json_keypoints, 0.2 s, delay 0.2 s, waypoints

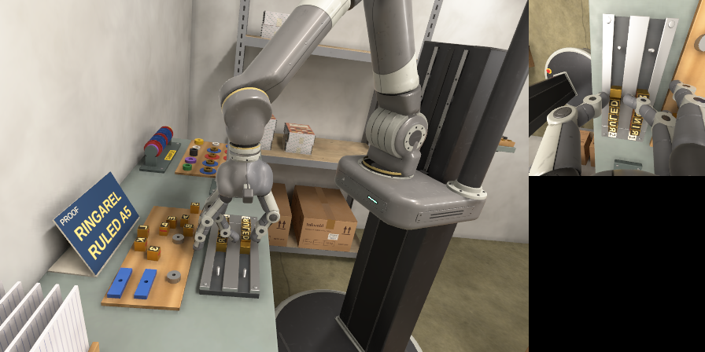R 481 72 60, -9 3 -100, 94 -32 -10, 23, tips 0 -25 176, 30 95 176, 0 21 178, -30 95 176. Base. Camera 726 636 463, -40 -83 -39, -91 38 13
{"arm": {"points": [492.4, 68.8, 178.9, 461.0, 79.1, 61.6, 501.5, 65.2, 57.4], "thumb": [0.0, -25.2, 175.6], "index": [30.3, 95.1, 175.8], "middle": [0.0, 21.1, 177.5], "ring": [-30.3, 95.0, 175.9]}, "base": [0.0, 0.0, 0.000]}

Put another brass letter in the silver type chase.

{"arm": {"points": [503.6, 55.5, 191.0, 471.8, 60.1, 73.2, 516.3, 53.0, 69.6], "thumb": [0.0, -25.5, 175.5], "index": [30.3, 115.1, 164.8], "middle": [0.0, 22.6, 177.5], "ring": [-30.3, 115.0, 164.9]}, "base": [0.2, 0.0, 0.000]}
